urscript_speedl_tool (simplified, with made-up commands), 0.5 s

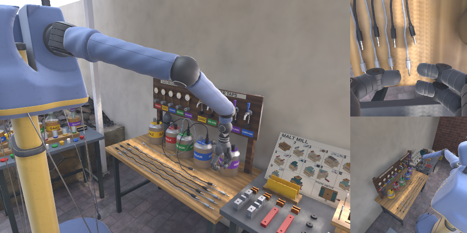R 280 683 1131, -1 100 1, 79 0 61, 22, tips 0 -23 159, 15 22 160, -15 21 160. Base. Camera 845, 1 31 95, 100 -2 0

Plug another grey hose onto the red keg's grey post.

speedl(in_tool([-0.035, -0.003, 0.192, -0.03, -0.38, -0.24]), a=5)
rq_move(218)
set_thumb([0.000, 0.000, 0.000])
set_index([0.000, 0.000, 0.000])
set_middle([0.000, 0.000, 0.000])
set_base([0.000, 0.000, 0.000])
